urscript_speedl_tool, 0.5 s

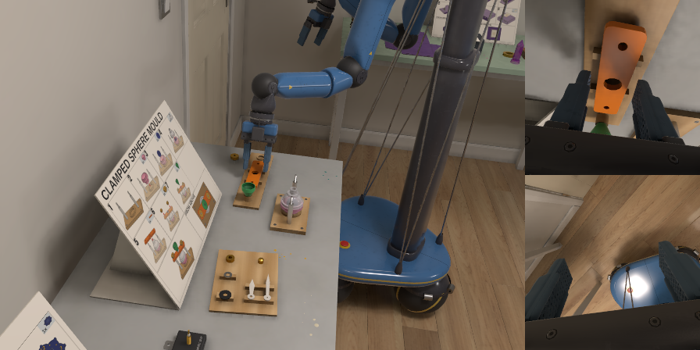R 222 650 1987, -30 95 5, 70 19 69, 94. L 28 779 1263, -6 94 -35, 99 0 -16, 46. Base. Camera 1623, 3 54 84, 100 -6 0

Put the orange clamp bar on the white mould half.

speedl(in_tool([0.000, 0.000, 0.000, 0.00, 0.00, 0.00]), a=5) # right
rq_move(0) # right
speedl(in_tool([0.001, 0.001, 0.030, 0.00, 0.00, 0.00]), a=5) # left
rq_move(137) # left
set_base([0.000, 0.000, 0.000])
